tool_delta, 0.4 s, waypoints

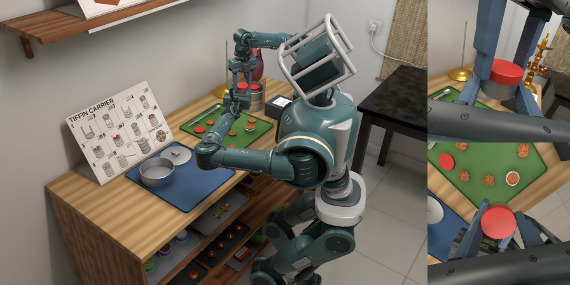R 102 771 1538, 0 100 -1, 93 0 37, 53. L 103 800 1543, 28 -1 96, 96 -1 -28, 49. Base. Camera 1050, -1 57 82, 100 3 0

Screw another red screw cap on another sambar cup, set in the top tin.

R500500500500501594490 L499500500500500500490 B500500500
